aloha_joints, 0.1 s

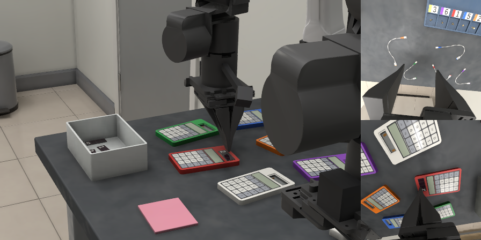R joints 18 9 117 54 90 111, 341 -164 25, -1 0 -100, 100 -5 -1, 0. L joints 2 26 75 80 91 2, 400 292 112, -1 2 -100, -1 100 2, 75. Camera 744 605 434, -35 -85 -39, -93 38 1
[0.028, 0.452, 1.306, 1.397, 1.589, 0.043, 1.00, 0.316, 0.164, 2.039, 0.951, 1.565, 1.934, 0.00]

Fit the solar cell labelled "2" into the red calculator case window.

[0.028, 0.452, 1.306, 1.397, 1.589, 0.043, 1.00, 0.315, 0.164, 2.040, 0.942, 1.564, 1.934, 0.00]
